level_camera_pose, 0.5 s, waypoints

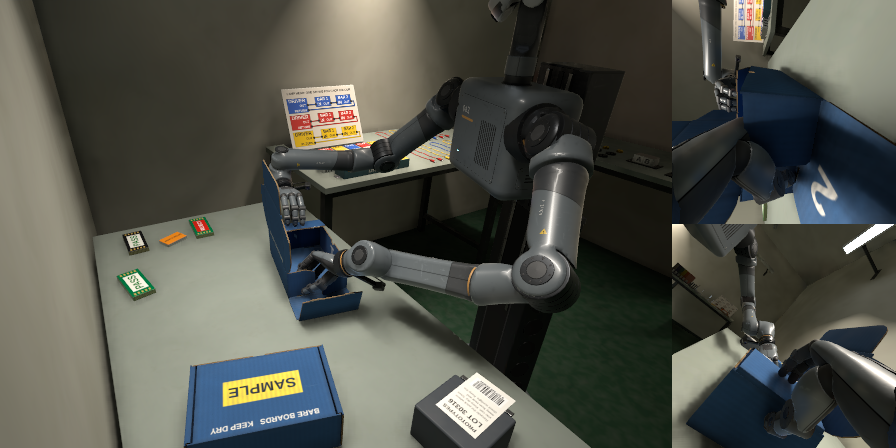R -99 554 1057, 16 74 -66, 23 -68 -70, 53, tips 17 11 124, 27 80 125, 6 81 125, -16 80 121. L -62 622 846, -69 72 -12, 27 9 -96, 0, tips 16 -35 121, 24 -48 123, 6 -47 124, -13 -47 121. Base. Camera 644, 1 46 89, 100 -3 0
R475638514516574434523432430053t500500500i500500500m500500500r500500500 L484656461431572488527509404000t500500500i500500500m500500500r500500500 B500500500

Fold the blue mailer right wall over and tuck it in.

R473643513486586450528455415048t499500500i500499500m500490500r500490500 L485657461431571489526510404000t505467484i498522487m500509495r500502498
